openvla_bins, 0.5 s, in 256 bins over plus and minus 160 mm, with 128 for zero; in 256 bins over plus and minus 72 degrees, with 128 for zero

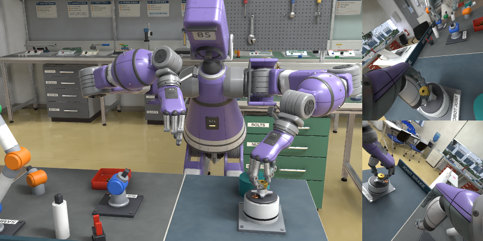R -10 46 1068, 1 96 29, 12 28 -95, 22, tips 15 21 124, 15 72 126, 6 43 74, -10 40 66. L 213 161 1022, 1 96 29, 79 -19 59, 20, tips 15 -29 124, 24 -64 125, 7 -63 125, -11 -43 56. Base. Camera 558, -1 -96 -29

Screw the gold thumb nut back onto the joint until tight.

128 128 128 128 128 128 56 128 128 128 128 128 128 128 128 128 128 128 128 128 128 128 129 184 145 63 126 150 135 130 116 131 128 117 132 128 128 128 128 128 128
